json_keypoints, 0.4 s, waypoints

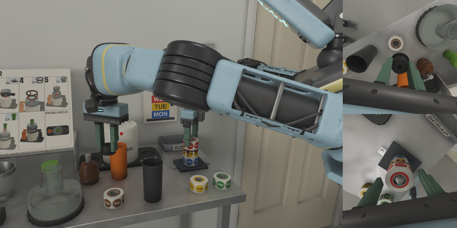R 531 -61 107, -1 0 -100, 5 -100 0, 76. L 655 252 172, 1 0 -100, 99 11 1, 31. Base. Camera 222 741 434, 42 -87 -26, -90 -44 1
{"right": {"points": [531.2, -61.0, 227.0, 528.1, -12.7, 107.2, 533.1, -108.6, 106.9]}, "left": {"points": [654.2, 251.4, 292.1, 680.4, 254.6, 172.3, 629.8, 249.2, 171.9]}, "base": [0.0, 0.0, 0.000]}

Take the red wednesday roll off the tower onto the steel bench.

{"right": {"points": [531.6, -61.5, 218.6, 529.2, -26.3, 98.9, 532.3, -95.2, 98.4]}, "left": {"points": [654.3, 251.3, 292.3, 674.3, 254.0, 172.4, 635.2, 250.0, 172.2]}, "base": [-0.1, -0.1, 0.000]}
